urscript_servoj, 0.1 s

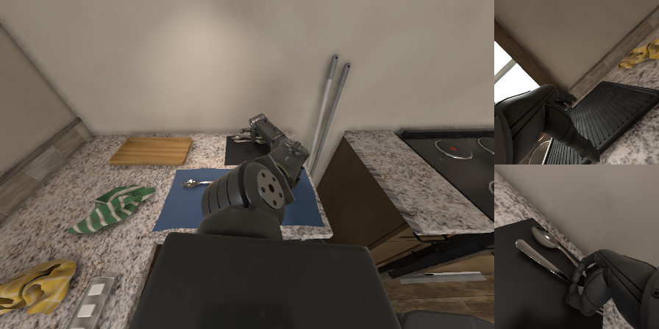R joints -44 49 62 57 46 -48 25, 76 -828 937, 0 -1 -100, 12 -99 1, 0, tips 15 28 91, 18 42 91, 6 38 54, -8 35 49, -18 34 44. L joints -23 41 -10 142 -14 -51 50, 418 229 1023, 53 -1 -85, -85 0 -53, 81, tips 13 10 103, 18 -89 104, 3 -90 105, -11 -90 102, -24 -88 86. Torso joints 842. Base. Head -86 46. Camera 56 -82 1513, 5 -69 -72, -100 -7 0
servoj([-0.7763, 0.8596, 1.0889, 0.9940, 0.8069, -0.8336, 0.4408]) # right
rq_move(255) # right
set_thumb([0.015, 0.028, 0.091]) # right
set_index([0.018, 0.042, 0.091]) # right
set_middle([0.006, 0.038, 0.054]) # right
set_ring([-0.008, 0.035, 0.049]) # right
set_little([-0.018, 0.034, 0.044]) # right
servoj([-0.3959, 0.7230, -0.1740, 2.4728, -0.2411, -0.8955, 0.8776]) # left
rq_move(0) # left
set_thumb([0.013, 0.010, 0.103]) # left
set_index([0.018, -0.089, 0.104]) # left
set_middle([0.003, -0.090, 0.105]) # left
set_ring([-0.011, -0.090, 0.102]) # left
set_little([-0.024, -0.088, 0.086]) # left
set_torso([0.842])
set_base([0.000, 0.000, 0.0000])
set_head([-1.4978, 0.8009])

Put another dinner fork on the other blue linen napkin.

servoj([-0.7978, 0.8597, 1.1142, 1.0177, 0.8101, -0.8569, 0.4439]) # right
set_thumb([0.015, 0.032, 0.089]) # right
set_index([0.017, 0.039, 0.089]) # right
set_base([0.000, 0.000, -0.0003])
